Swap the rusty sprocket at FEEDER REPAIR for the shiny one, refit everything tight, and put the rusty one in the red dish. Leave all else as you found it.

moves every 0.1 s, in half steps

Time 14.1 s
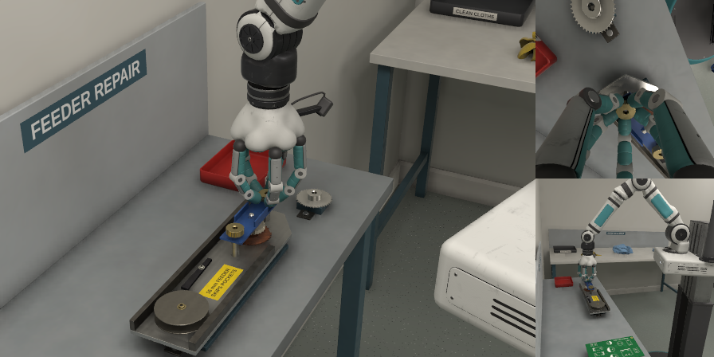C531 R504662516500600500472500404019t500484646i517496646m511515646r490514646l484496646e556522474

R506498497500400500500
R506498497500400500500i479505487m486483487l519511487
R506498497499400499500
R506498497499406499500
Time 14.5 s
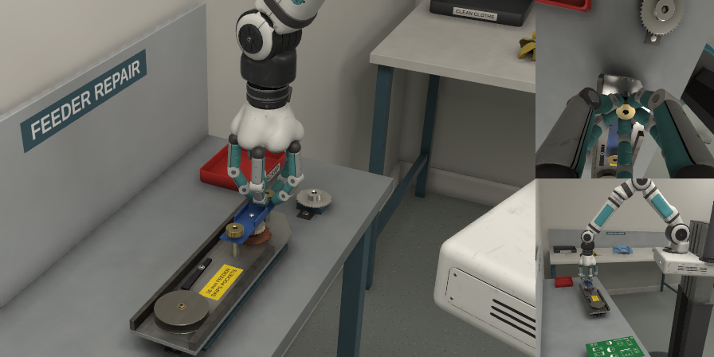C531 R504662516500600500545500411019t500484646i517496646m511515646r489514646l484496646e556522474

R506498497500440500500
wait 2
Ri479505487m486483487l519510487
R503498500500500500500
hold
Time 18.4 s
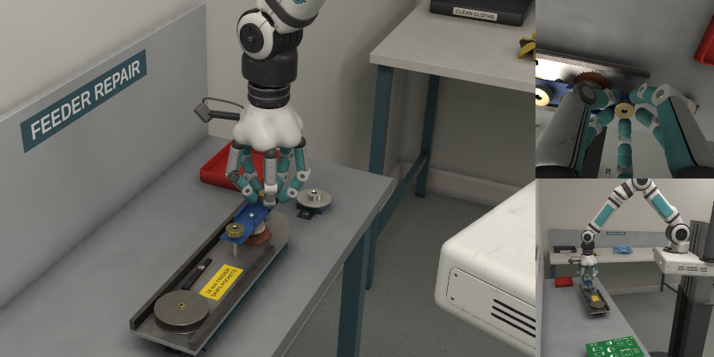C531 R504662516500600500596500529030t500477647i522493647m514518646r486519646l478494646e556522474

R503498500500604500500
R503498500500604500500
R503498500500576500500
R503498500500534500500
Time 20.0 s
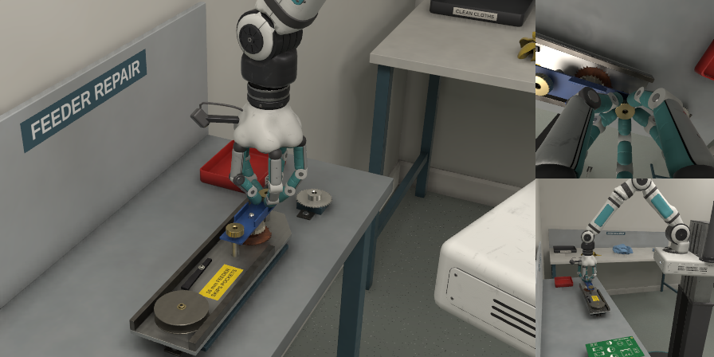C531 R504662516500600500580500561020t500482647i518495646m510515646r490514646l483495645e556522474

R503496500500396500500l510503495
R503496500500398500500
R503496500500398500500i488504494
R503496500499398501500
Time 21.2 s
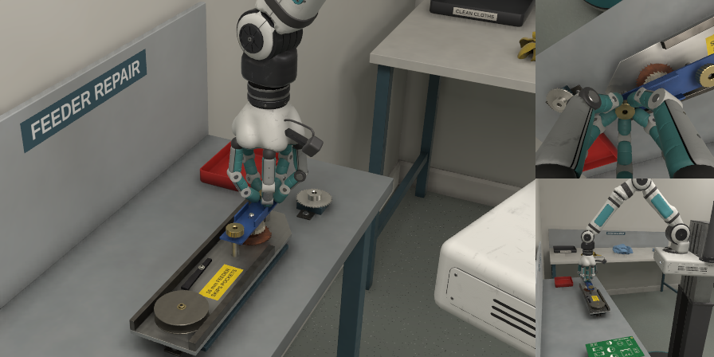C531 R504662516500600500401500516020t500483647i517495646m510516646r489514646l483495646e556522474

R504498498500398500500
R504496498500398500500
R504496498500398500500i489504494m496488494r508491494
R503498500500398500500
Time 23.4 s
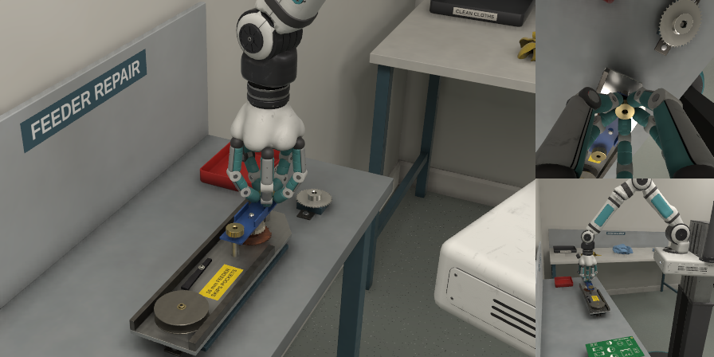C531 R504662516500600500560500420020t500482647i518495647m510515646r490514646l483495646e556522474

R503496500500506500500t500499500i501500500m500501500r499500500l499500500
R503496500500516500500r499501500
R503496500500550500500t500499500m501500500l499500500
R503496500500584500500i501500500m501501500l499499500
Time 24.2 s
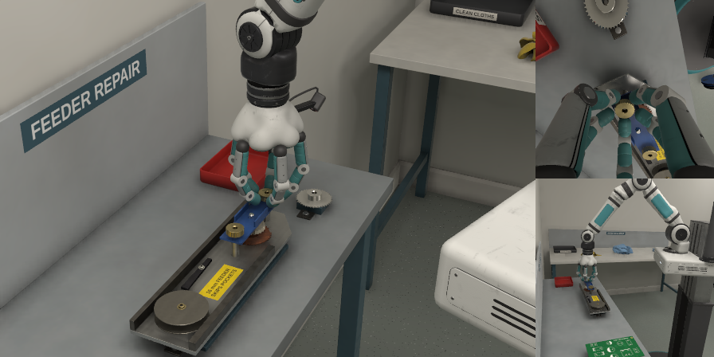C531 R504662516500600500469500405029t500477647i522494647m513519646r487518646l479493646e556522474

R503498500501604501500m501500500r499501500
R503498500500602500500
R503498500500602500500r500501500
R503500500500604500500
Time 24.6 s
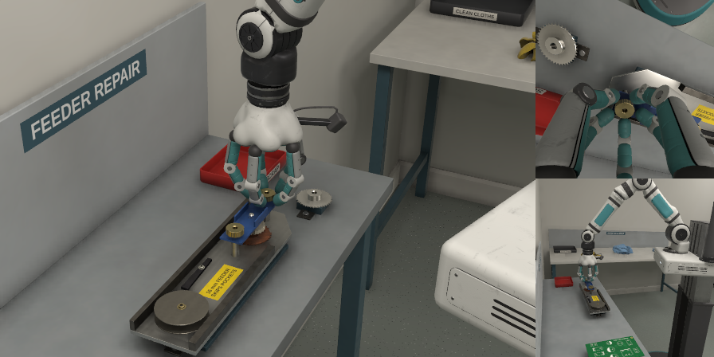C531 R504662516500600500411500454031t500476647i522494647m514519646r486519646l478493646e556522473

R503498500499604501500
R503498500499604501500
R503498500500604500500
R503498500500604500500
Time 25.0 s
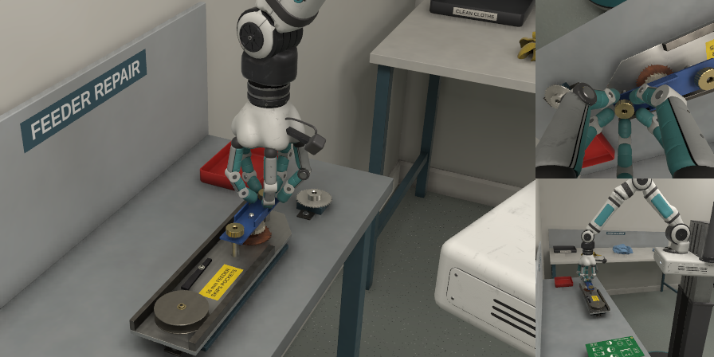C531 R504662516500600500405500530031t500476647i522493647m514519646r486519646l478493646e556522474

R503498500500602500500i501499499
R503498500500602500500
R503498500500604500500i500499500
R503498500500604500500
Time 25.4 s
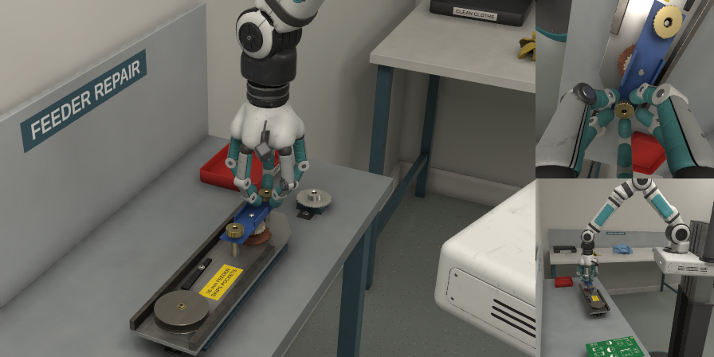C531 R504662516500600500454500589031t500476647i522493646m514519646r486519646l478493646e556522474

R503498500500604500500
R503498500501604501500
R503498500501604501500
R503498500500602500500
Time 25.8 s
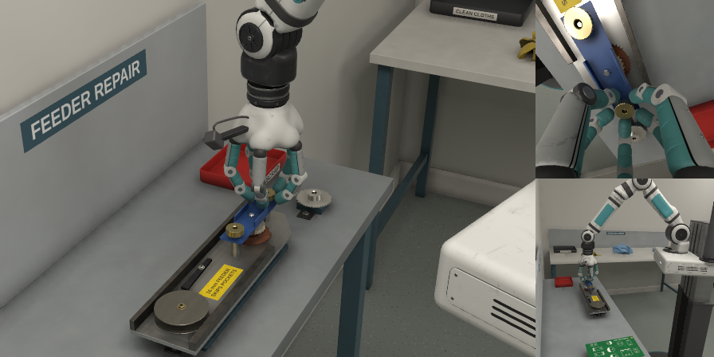C531 R504662516500600500530500595031t500476647i522492647m514519646r486519646l478493646e556522473

R503498500499602501500
R504498501499604501500
R504498501500604500500
R503498500500604500500
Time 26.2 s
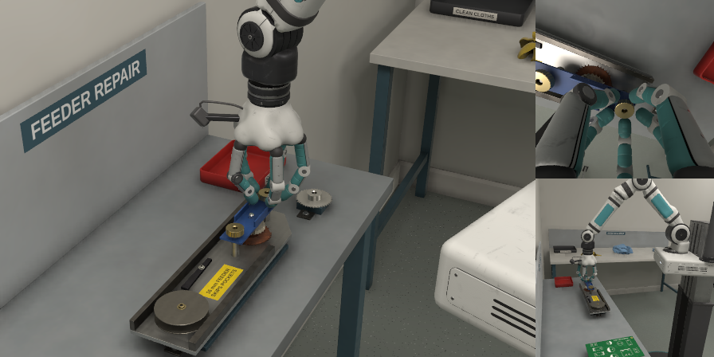C531 R504662516500600500588500547031t500476647i522492647m514519646r486519646l478493646e556522474

R501498499500604500500
R503498500500604500500
R503498500500602500500
R504498498500576500500
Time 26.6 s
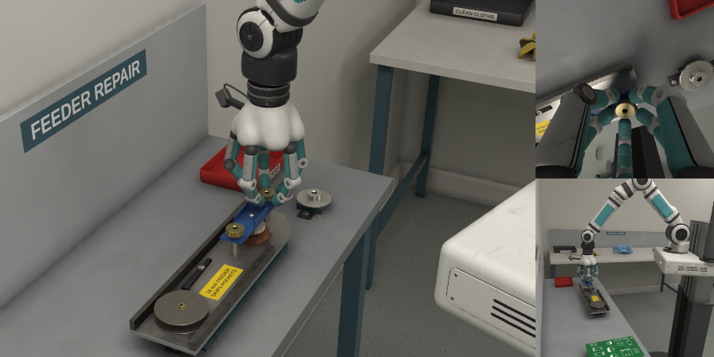C531 R504662516500600500596500471031t500476647i522492647m514519646r486519646l478493646e556522474

R503498500500534500500
hold
hold
hold
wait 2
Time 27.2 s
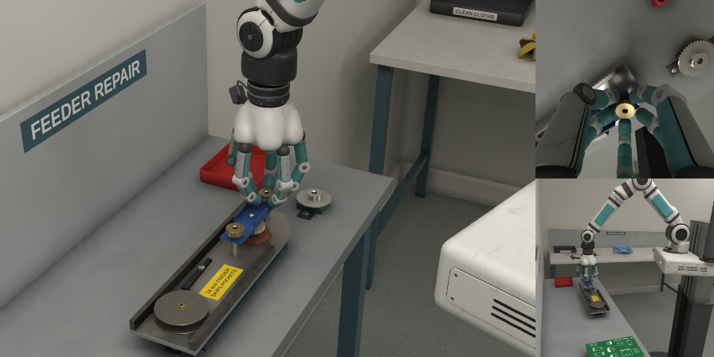C531 R504662516500600500591500457031t500476647i522492647m514519646r486519646l478493646e556522474

R503500500
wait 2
Rt500502499i500501500
Rt500505499i496502500m498498500r502497500l503501500
R503498500501496501500t500506500i495502500m498497501r503496500l504501501
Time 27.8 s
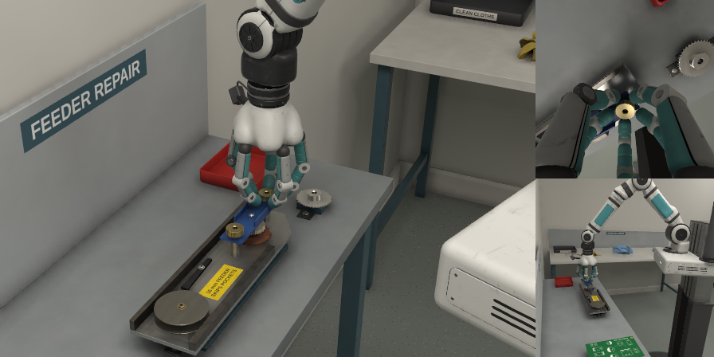C531 R504662516500600500591500458029t500478646i522493647m513518646r487519647l479493646e556522474

R503498500503488500500i495502500m498497500
R504498498500474500500t500505500i494502500m497496500r503496500l505501500
R503498500500444500500t500500499i499500500m497495500r503496500l506502500
R504500501500414500500t500502499i497500499m499499499r501499499l502501499
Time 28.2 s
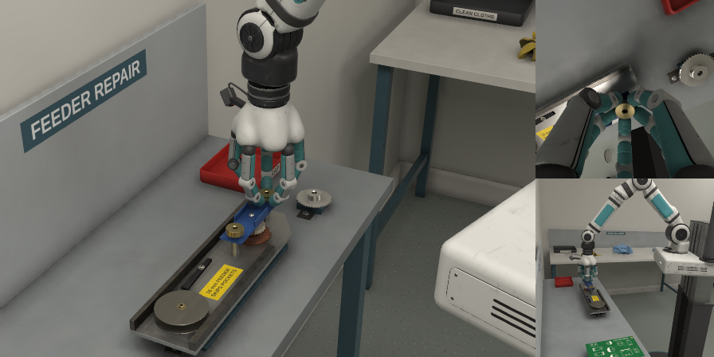C531 R504662516500600500598500480022t500481647i518495648m511516647r489515648l482494648e556522473

R504500498500400500500t500505497i493502496m497495496r504495496l506502496
R503500500500398500500t500509496i488503494m495492494r506492494l510504493
R503498500500398500500t500511495i486504492m493489493r508490493l513505492
R503498500500398500500m493490494l512504493
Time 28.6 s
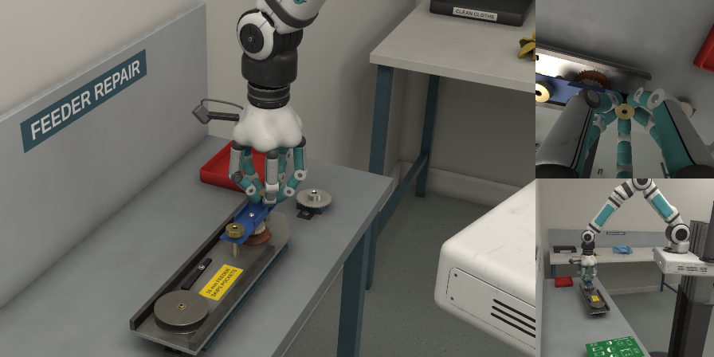C531 R504662516500600500585500553020t500482647i517495647m511515646r489514646l483495646e556522473

R503498500500398500500
R503498500500396500500
R504498501500396500500
R504498501500398500500
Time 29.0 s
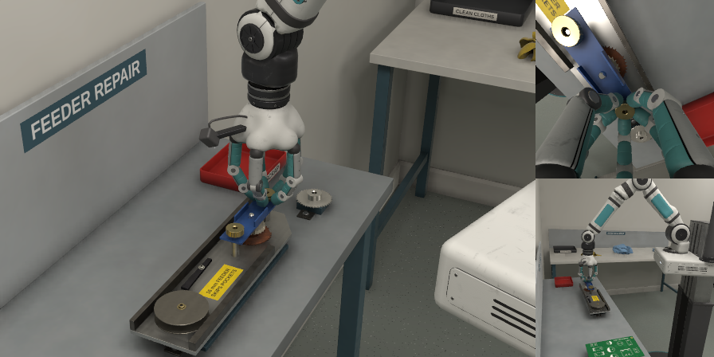C531 R504662516500600500524500597020t500483647i517495647m511515646r489514646l483495646e556522474

R503498500500398500500
R503498500500398500500
R503498500500398500500
R503498500500396500500
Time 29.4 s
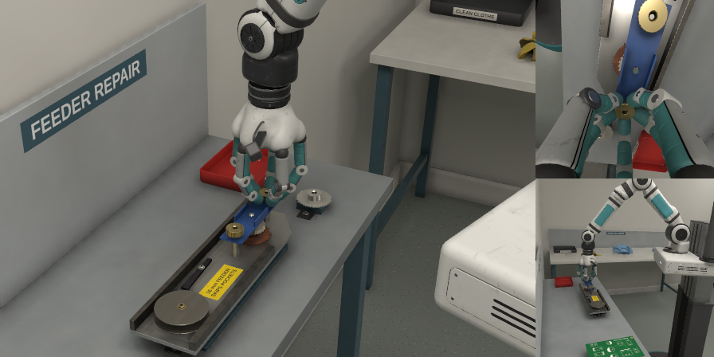C531 R504662516500600500449500586020t500483647i517495647m511515646r489514646l483495646e556522474

R503498500501396499500
R503498500501398499500
R503498500500398500500
R503498500500398500500
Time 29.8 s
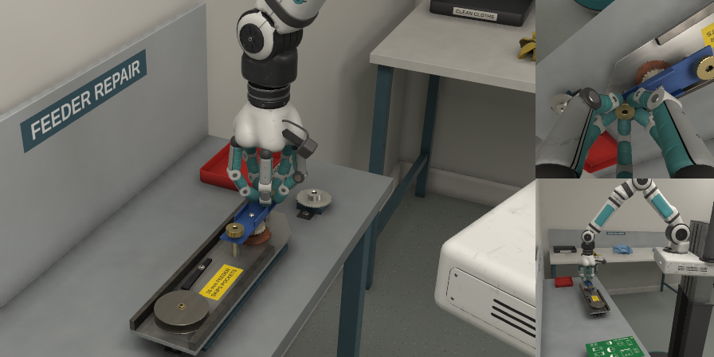C531 R504662516500600500403500526020t500483647i517495646m511515646r489514646l483495646e556522474

R503498500500398500500
R503498500500396500500i488503494r509491494l513503494
R503498500500396500500
R503498500500398500500
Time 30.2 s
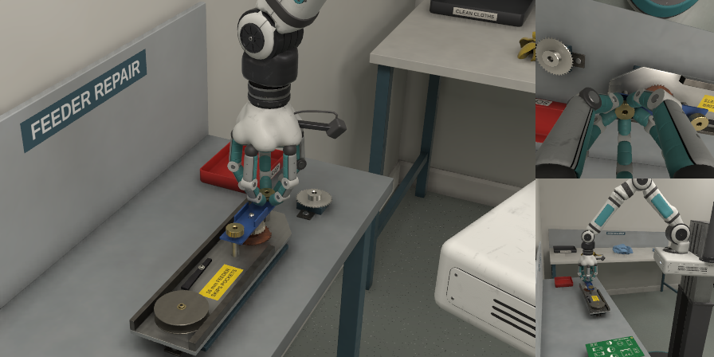C531 R504662516500600500413500451020t500483647i517495647m510515646r489515646l483495647e556522474

R503498500500398500500
R501498499500398500500
R501498499500398500500
R503498500500396500500
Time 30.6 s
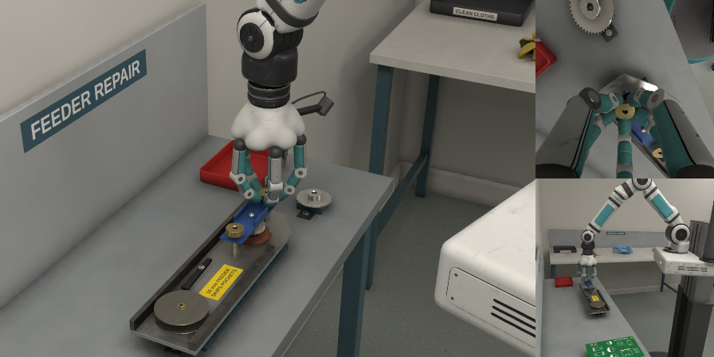C531 R504662516500600500471500404020t500483647i517495647m511515646r489514646l483495647e556522474

R503498500500396500500
R504498498500398500500
R504498498500398500500
R504498498500424500500
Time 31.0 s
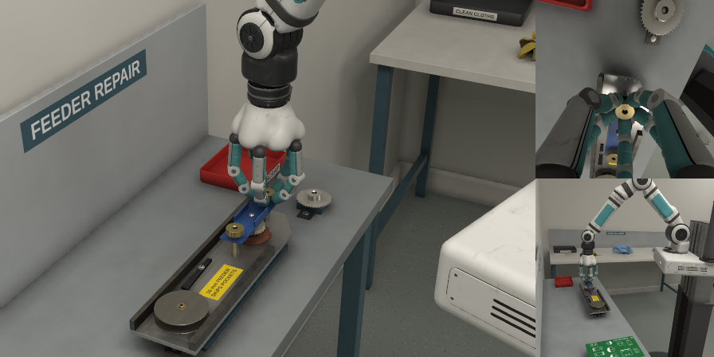C531 R504662516500600500547500412020t500483647i517495647m511515646r489514646l483495647e556522474

R504498498500466500500
hold
hold
Rt500507496i491502495m496493496r506493495l509502495
R503498500500504500500t500502499i497501499m499498499r502498499l503501499
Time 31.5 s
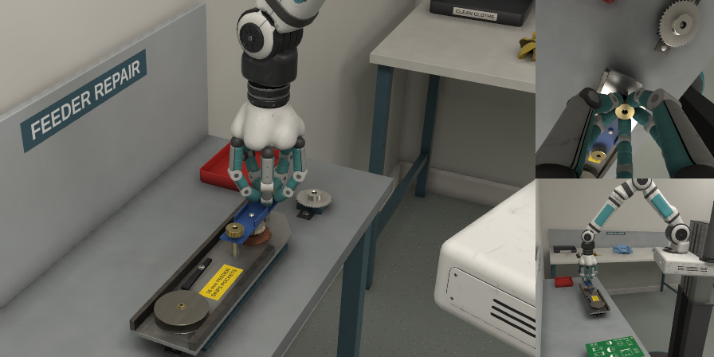C531 R504662516500600500560500420020t500482647i517495647m511515646r489514646l483495647e556522473

R503498500500508500500t500499500i501500500m500501500r500501500l499500500
R503498500500516500500m500501500
R503498500500550500500t500499500i501500500m500501500r499501500
R503498500500584500500m500501500l499499500
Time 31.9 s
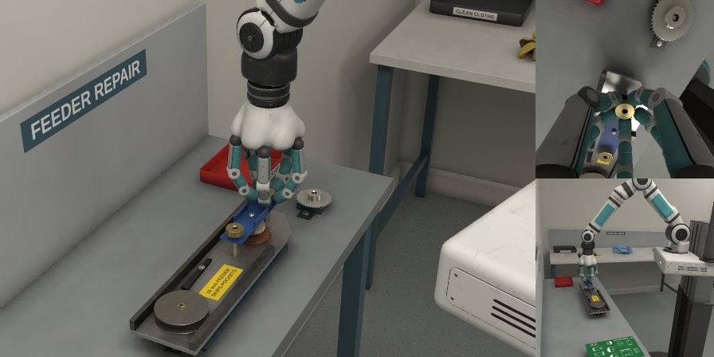C531 R504662516500600500544500410023t500481647i519494647m512516646r489516647l481495647e556522473

R503498500500600500500t500497500i503499500m502503500r497502500l497498500
R503498500500604500500t500495499i504499499r497503499l496498499
R503498500500604500500r498502500
R503498500501604501500t500498500l498499500
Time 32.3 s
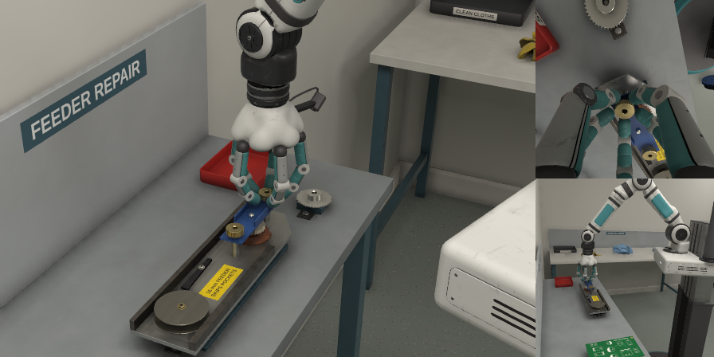C531 R504662516500600500469500405030t500476646i522493647m513519646r486518646l478493646e556522473

R503500500501604501500
R503498500499604501500t500501500
R503498500499604501500
R503498500500602500500
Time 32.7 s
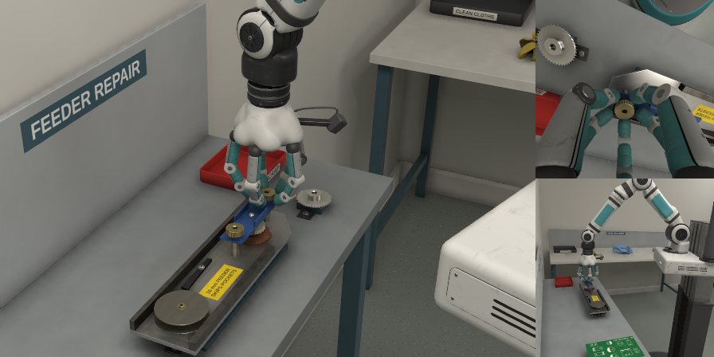C531 R504662516500600500411500455031t500476647i523493646m513519646r486519647l477492647e556522474

R503498500500602500500
R503498500500604500500
R503498500500604500500
R503498500500604500500
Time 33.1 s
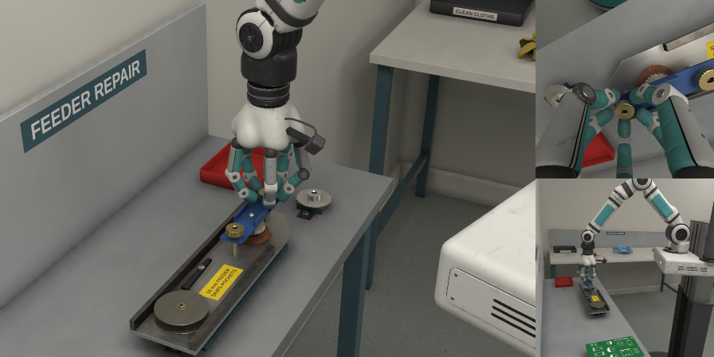C531 R504662516500600500405500530031t500476647i522493646m513519646r486519647l477492647e556522473

R503498500501604501500
R503498500501604501500
R503498500499602501500
R503498500499602501500
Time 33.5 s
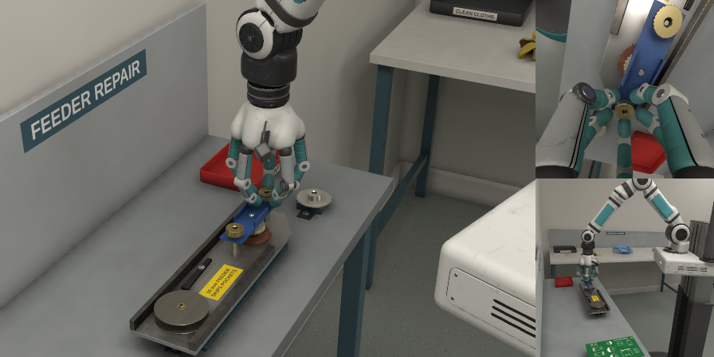C531 R504662516500600500454500589031t500476647i523493646m513519646r486519647l477492647e556522473

R504500501500604500500
R503498500500604500500
R503498500501604501500
R503498500501604501500
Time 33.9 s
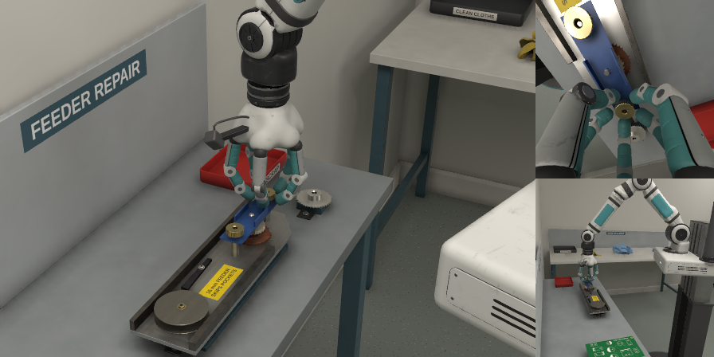C531 R504662516500600500530500595031t500477646i523493646m513519646r486519647l477492647e556522473

R503498500500604500500
R503498500500602500500
R503498500500602500500
R503498500500604503500
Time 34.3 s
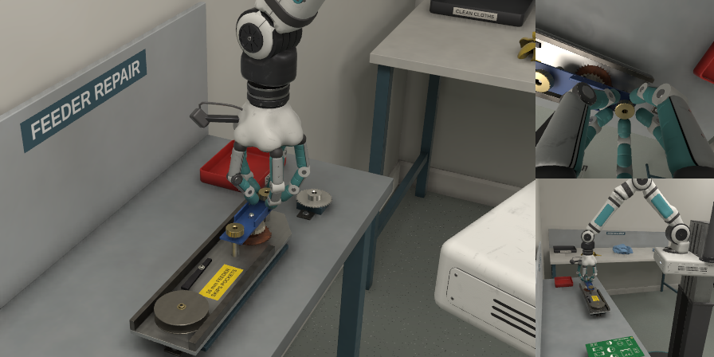C531 R504662516500600500588500547031t500477646i523493646m513519646r486519647l477492647e556522474

R503498500501604501500
R503498500500604500500
R503498500500602500500
R503498500500576500500
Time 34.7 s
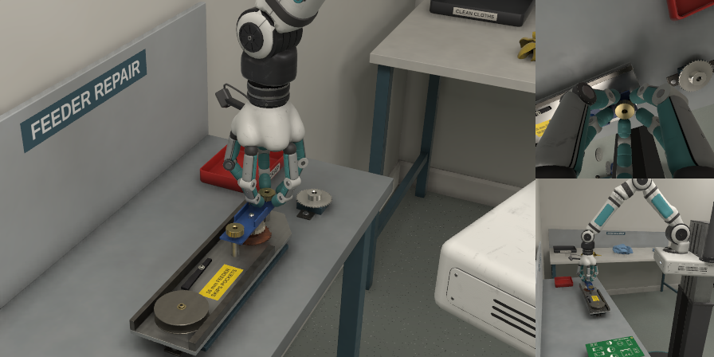C531 R504662516500600500596500471031t500477646i523493646m513519646r486519647l478493647e556522474

R503498500500534500500
R503498500500508500500
hold
Rr501500500l501500500
Rt500504500i497501500m498497500r503497500l504501500
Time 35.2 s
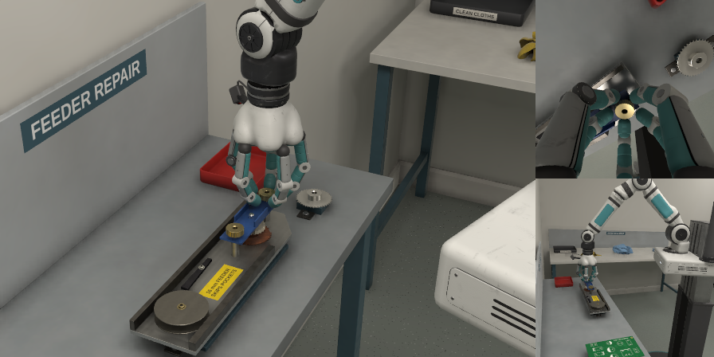C531 R504662516500600500590500457031t500477646i523493646m513519646r486519647l478493647e556522474

R503498500500498503500t500505500i496501500m498496500r503496500l505502500
R503498500500490503500t500505500i496501500m497496500r503496500l505502500
R503498500500482500500t500505500i496501500m497496500r503496500l506502500
R503500500500458500500t500500499i496501500m497496500r503496500l503501500
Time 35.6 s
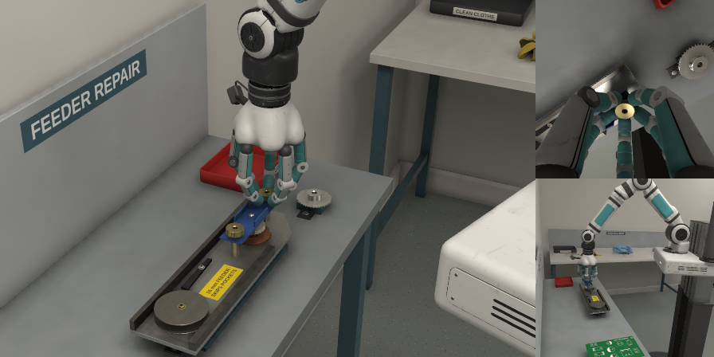C531 R504662516500600500593500463022t500481647i519494646m511516647r489515647l482494648e556522473

R503500500500424500500t500499499i495501500m500500499r501500499l501500499
R503500500500404500500t500504499i497501499m498496498r503496498l505502498
R503500500500398500500t500508497i493502496m496493496r506493495l509504495
R503498500500396500500t500511496i489503493m492489494r509489493l514506493
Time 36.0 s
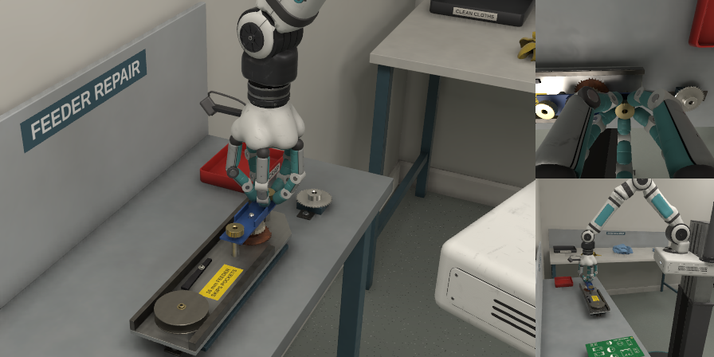C531 R504662516500600500596500528021t500482647i518495647m511516647r489514647l483494647e556522474

R503498500500396500500t500510495i487503493m492488493r510489492l514506492
R503498500500398500500i488503493
R504498501500398500500
R503498500500396500500
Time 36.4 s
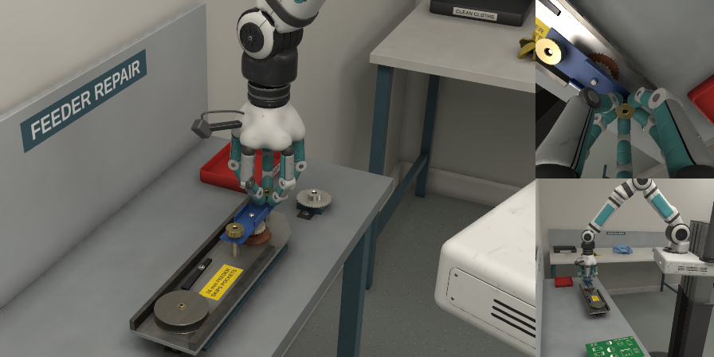C531 R504662516500600500549500587019t500483647i518495646m510515647r489514647l484494647e556522473

R503498500500396500500
R503498500500398500500
R503498500500398500500
R503498500500398500500
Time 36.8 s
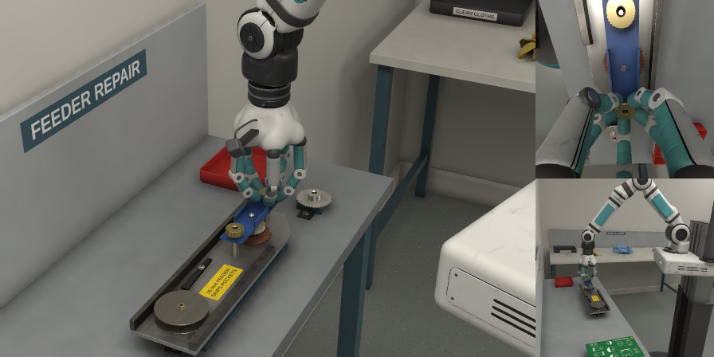C531 R504662516500600500474500597019t500483647i518496646m510515647r489514647l484494647e556522473

R503498500500398500500i488501494r510491493
R503498500500398500500
R503498500500396500500
R501498499500396500500
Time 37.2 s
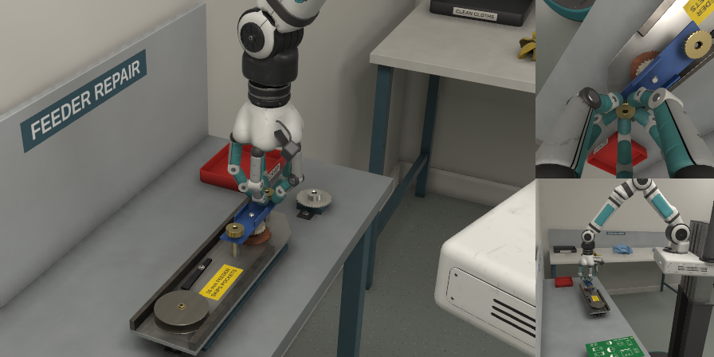C531 R504662516500600500414500551020t500483647i518495646m511515647r489514647l484494647e556522473

R501498499500398500500
R501498499500398500500
R501498499500398500500
R503498497500396500500
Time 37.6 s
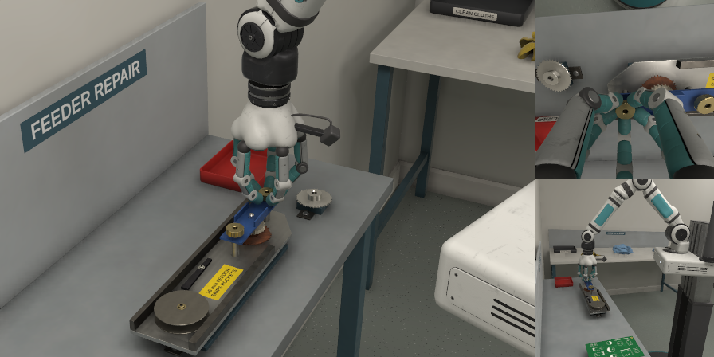C531 R504662516500600500403500477020t500483647i518495646m511515647r489514647l484494647e556522474

R504498498500396500500
R504498498500398500500t500510495i489502495m491488492r510491493
R504498498500398500500
R504498498500398500500
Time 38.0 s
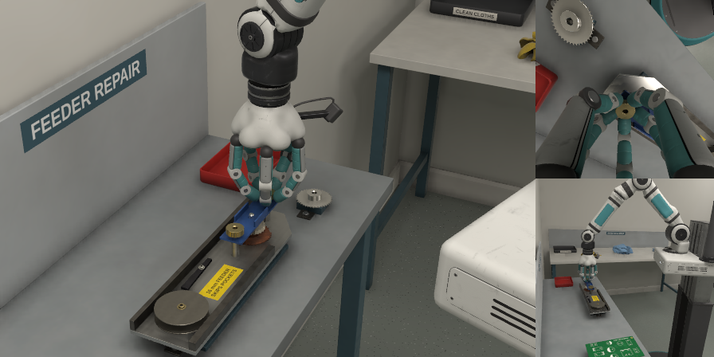C531 R504662516500600500447500415019t500483647i518495646m510515647r489514647l484494647e556522474

R504498498500398500500
R504498498500396500500
R504498498500396500500
R504498498500398500500
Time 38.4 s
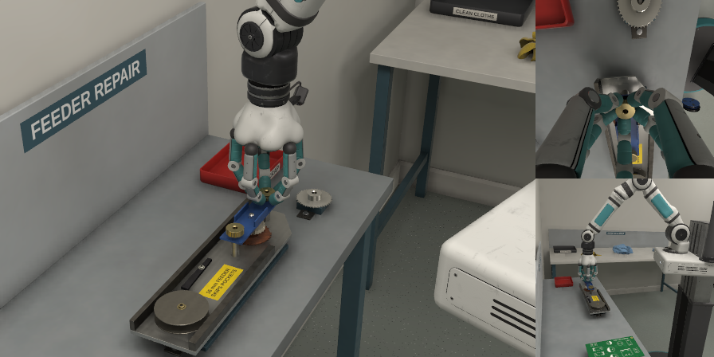C531 R504662516500600500522500402019t500483647i518495646m510515647r489514647l484494647e556522474

R504498498500410500500
R504498498500448500500
hold
hold
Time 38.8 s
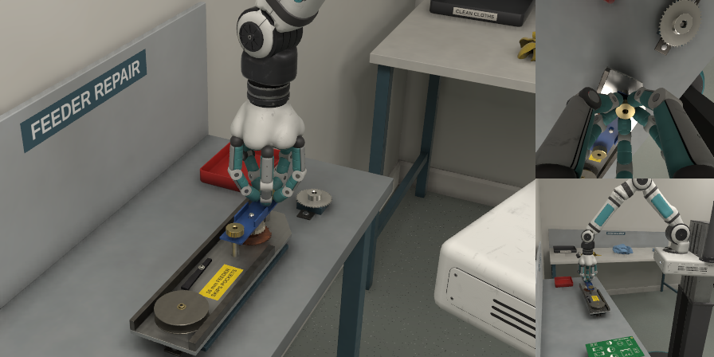C531 R504662516500600500560500420019t500483647i518495647m510515647r489514647l484494647e556522473

Rt500509495i490502495m492490493r510492494l511505494
R506498500500504500500t500504498i496501498m496495497r505496497l505502497
R506498500500508500500t500499500i501500500m500500501r499500500l499500500
R504498501500516500500m500501500
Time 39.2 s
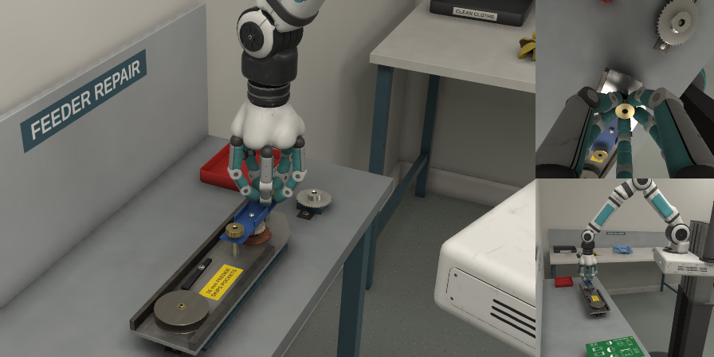C531 R504661516500600500557500418022t500481647i519494647m511516647r488514647l483494647e556522473

R503498500500550500500i501500500m500501500r500501500
R503500500500586500500t500500499m501501499r500501499l500500499
R503500500500600500500t500498499i502499499m501502499r499502499l499499499
R503498500500602500500t500495499i504499499m503503499r497504499l496497499
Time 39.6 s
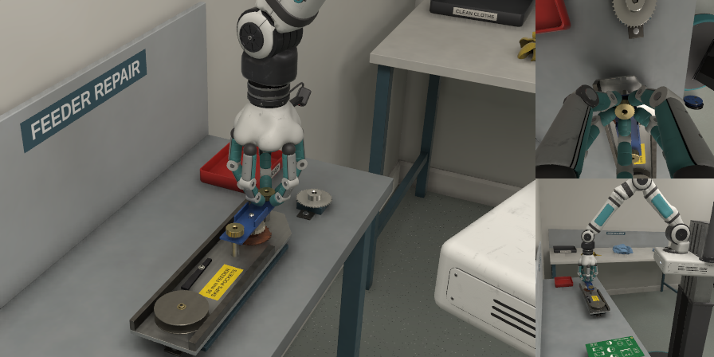C531 R504662516500600500498500400025t500479646i520494646m512517646r488516646l481494647e556522474

R503498500500604500500t500495500m502503500l495498499
R503498500500604500500t500498501i502499501l496499500
R503498500500604500500l498500501
R503498500501604501500t500501500
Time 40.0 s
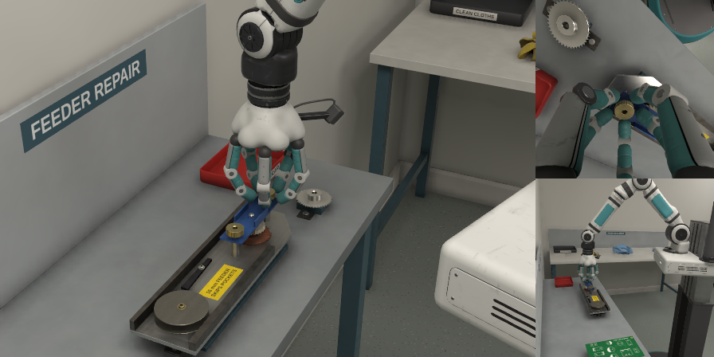C531 R504662516500600500428500431031t500476647i523493647m513519646r486519646l477492647e556522473

R503498500501604501500r500500501l501500500
R503498500499604501500
R501498501499602501500
R503498500500602500500
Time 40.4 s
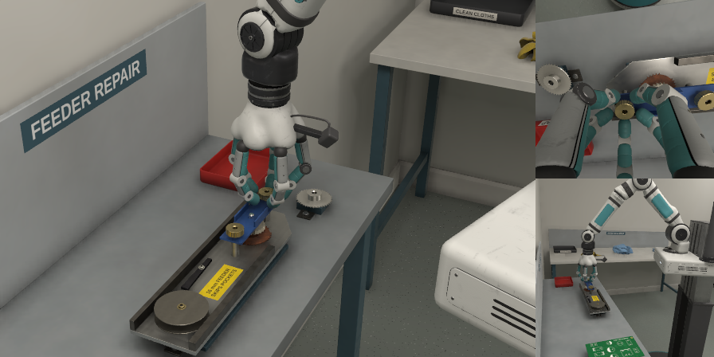C531 R504662516500600500400500501031t500477647i523493647m513519646r486519647l478492647e556522473

R503498500500604500500
R503498500500604500500
R503498500500604500500
R503498500499604501500
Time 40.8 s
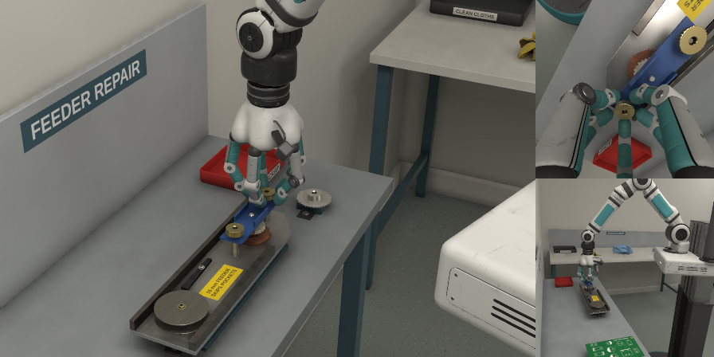C531 R504662516500600500430500572031t500477647i522493647m513519646r486519647l478492647e556522473

R503498500499604501500
R503498500500604500500
R503498500500602500500
R503498500501602501500
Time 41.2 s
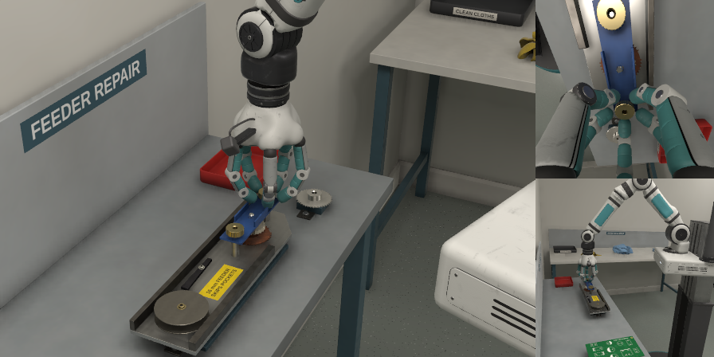C531 R504662516500600500501500600031t500477647i522493647m513519646r486519647l478492647e556522474

R503498500501604501500
R503498500500604500500
R503498500499604501500
R503498500499604501500
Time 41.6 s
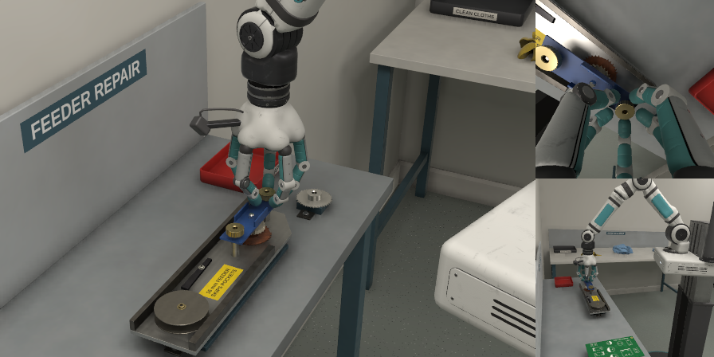C531 R504662516500600500571500570031t500477647i522493647m513519646r486519647l478492647e556522473

R503498500500604500500
R503498500500602500500
R503498500500602500500
R504498501500604500500
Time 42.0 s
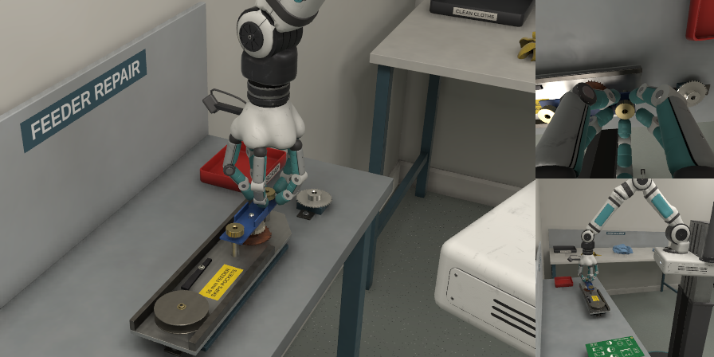C531 R504661516500600500600500500031t500477647i522493647m513519646r486519647l478492647e556522473

R503498500500604500500
R503498500500576500500
R503498500501534501500
hold
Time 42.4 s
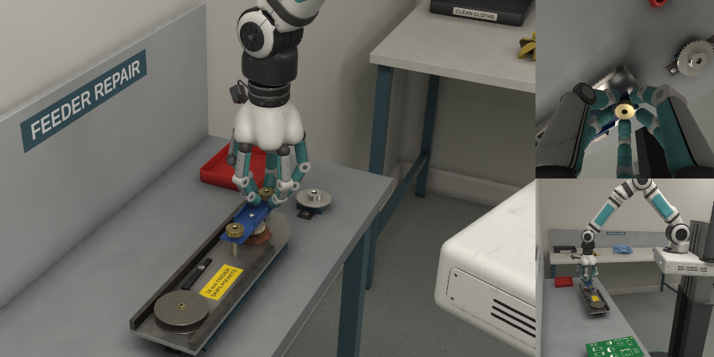C531 R504662516500600500590500457031t500477647i522493647m513519646r486519647l478492647e556522473

R503498500500500500500
hold
Ri499500500r501499500l500501500
Rt500504500i496501500m498497500r503496500l504502500
